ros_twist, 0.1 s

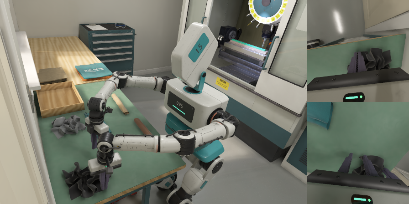R 577 -104 68, 5 4 -100, -20 98 3, 43. L 624 80 21, 6 -3 -100, 99 -9 6, 3. Base. Camera 850 662 837, -53 -67 -51, -81 58 8

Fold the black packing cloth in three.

right_twist: {linear: {x: 0.025, y: 0.053, z: -0.031}, angular: {x: -0.04, y: 0.09, z: 0.11}}
right_gripper: {position: 0.039}
left_twist: {linear: {x: -0.030, y: 0.051, z: 0.039}, angular: {x: -0.15, y: 0.03, z: 0.00}}
left_gripper: {position: 0.001}
cmd_vel: {linear: {x: 0.000, y: 0.000}, angular: {z: 0.00}}
